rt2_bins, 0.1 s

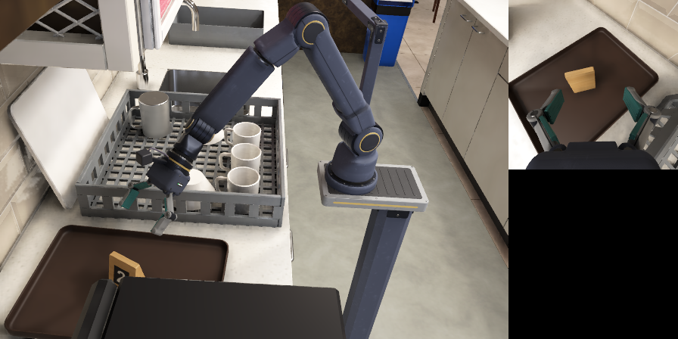R 593 243 135, 51 55 -67, 75 -66 3, 96. Camera 372 943 806, -1 -80 -60, -100 -2 5

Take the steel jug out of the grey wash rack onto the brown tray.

0 127 112 138 127 126 114 0
